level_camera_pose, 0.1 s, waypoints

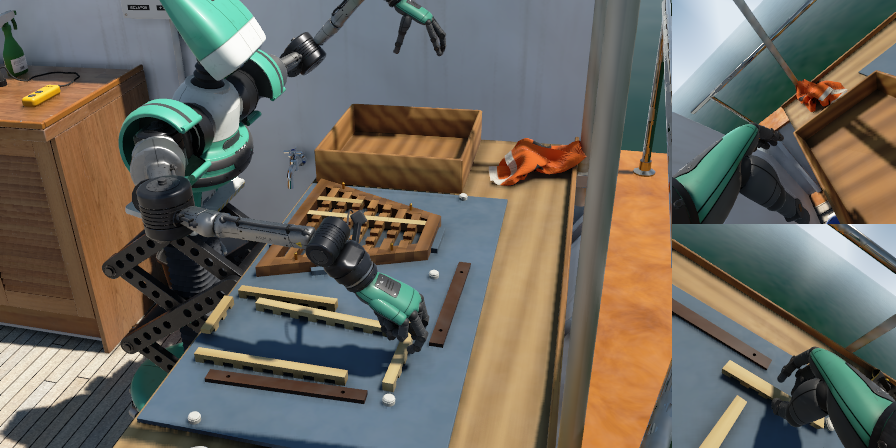R 66 775 1024, 4 99 14, 95 1 -30, 6, tips 15 30 125, 21 68 125, 6 34 76, -13 69 122, -19 33 63. L 187 576 2001, 0 100 0, -95 0 32, 96, tips 15 12 123, 21 -106 124, 4 -106 125, -12 -107 122, -28 -104 102. Base. Camera 1677, -3 48 88, 100 6 0
R516694506504599514595501470006t500500500i500500500m500500500r500500500l500500500 L547644750500600500405500532096t500500500i500500500m500500500r500500500l500500500 B500500500

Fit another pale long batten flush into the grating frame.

R516694506504599513595500470005m500500501
